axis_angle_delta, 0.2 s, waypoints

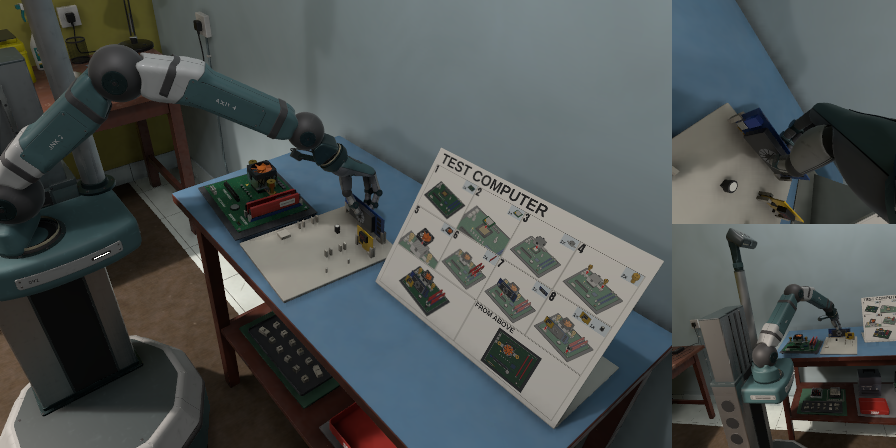R 394 623 62, 31 -3 -95, 10 99 0, 9, tips 15 34 124, 21 58 125, 4 58 126. Base. Camera 1126 -26 735, -63 50 -59, 62 79 0

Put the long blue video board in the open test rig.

position: 0.0 0.0 0.0; rotation: 0.19 0.80 0.57 0.2; gripper: 0.0; thumb: 0.2 1.9 -0.7; index: -0.1 -1.2 -0.5; middle: 0.1 -0.9 -0.4
base: -0.1 0.0 0.0
